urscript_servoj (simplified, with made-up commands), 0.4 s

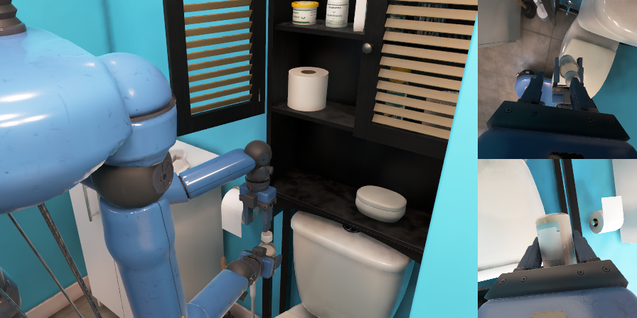R joints -14 -1 80 4 -14 -4, 599 -85 736, 88 23 -42, -26 97 0, 57. L joints -28 38 66 0 -104 -147, 585 -54 853, 0 0 -100, 8 -100 0, 52. Torso joints 630. Camera -233 -682 1576, 68 58 -45, 64 -77 -2
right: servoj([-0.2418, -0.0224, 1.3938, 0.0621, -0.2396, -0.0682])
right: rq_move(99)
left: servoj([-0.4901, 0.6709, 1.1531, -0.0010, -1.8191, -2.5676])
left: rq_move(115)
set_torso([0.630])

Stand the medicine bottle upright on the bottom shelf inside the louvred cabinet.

right: servoj([-0.0789, -0.0089, 1.4644, 0.4517, -0.3636, -0.4996])
right: rq_move(126)
left: servoj([-0.3443, 0.5614, 1.3474, 0.0011, -1.9102, -2.5567])
